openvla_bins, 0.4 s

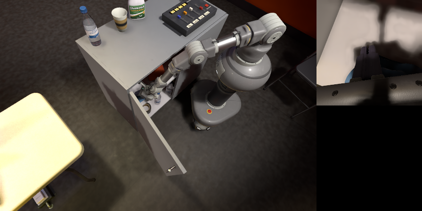R -164 -90 1189, -66 12 74, 32 -85 42, 2. Camera 1536, 5 -42 -90

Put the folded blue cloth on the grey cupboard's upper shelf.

120 132 127 129 119 114 14
